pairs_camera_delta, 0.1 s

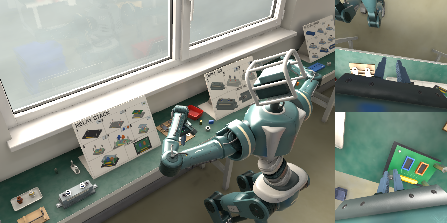R 773 -174 2158, -1 79 62, 33 -58 75, 12. L 62 167 1578, 0 79 61, -84 33 -43, 28. Base. Camera 1229, 0 -79 -61

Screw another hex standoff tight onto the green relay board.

R: position x=+0 y=+0 z=+0 rotation rx=+0.0 ry=+21.7 rz=+16.8 grip=-12 | L: position x=+0 y=+0 z=+0 | base forward=+0 left=+0 turn_left=+0.0
